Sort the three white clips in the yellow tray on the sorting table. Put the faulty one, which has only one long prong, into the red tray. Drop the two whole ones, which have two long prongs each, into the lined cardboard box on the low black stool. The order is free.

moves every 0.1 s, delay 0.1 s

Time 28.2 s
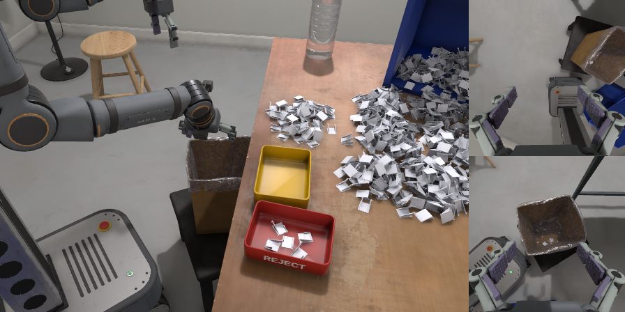C543 R481661443509586549598500482106e411589370 L442631528500600500557500418106e375581481

hold
hold
hold
hold
hold
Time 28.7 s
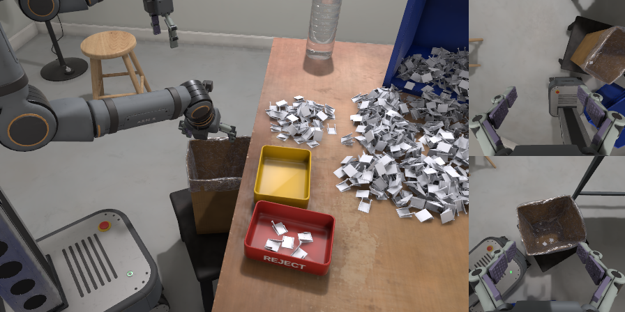C543 R481661443509586549598500482106e411589370 L442631528500600500557500418106e375581481

done
